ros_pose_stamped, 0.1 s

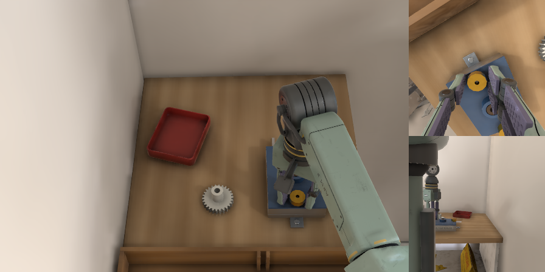R 600 -92 60, 0 0 -100, 89 -46 0, 34. Camera 691 514 992, 7 -62 -78, -100 -3 -6
pose: {position: {x: 0.5997, y: -0.0923, z: 0.0599}, orientation: {x: 0.855, y: 0.519, z: -0.001, w: 0.001}}
gripper: {position: 0.0343}

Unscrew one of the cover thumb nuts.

pose: {position: {x: 0.5997, y: -0.0924, z: 0.0597}, orientation: {x: 0.960, y: 0.280, z: -0.001, w: 0.001}}
